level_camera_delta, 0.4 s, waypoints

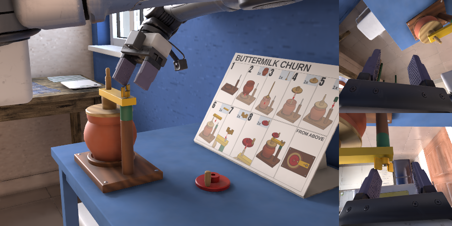R -81 131 784, -41 82 -40, 71 0 -71, 62. L -94 -33 1058, 0 100 0, -27 0 -96, 56. Camera 373, 0 25 97, 100 0 0

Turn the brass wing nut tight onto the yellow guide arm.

R523500474500500500500 L501500500
